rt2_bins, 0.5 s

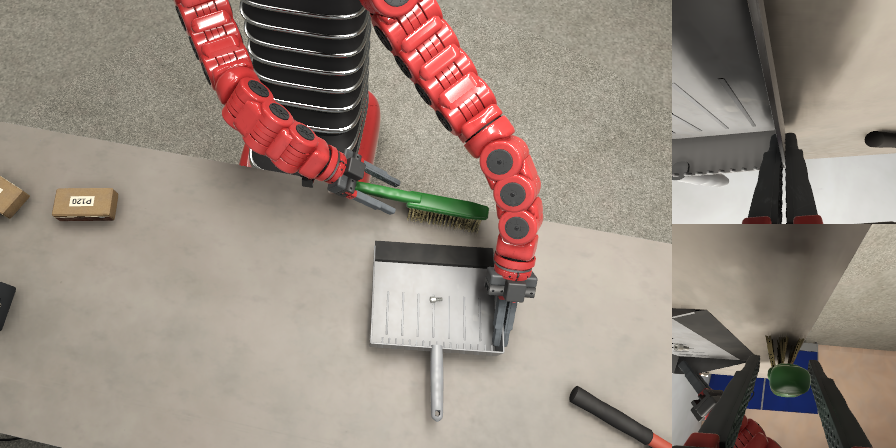R 430 306 826, 0 82 -58, -100 0 0, 51. L 668 555 804, 76 10 -64, -13 99 0, 3. Camera 857 295 1796, -33 -8 -94, -20 98 -2

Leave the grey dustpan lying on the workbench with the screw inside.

0 128 111 144 128 128 128 94 123 122 127 128 129 150 254
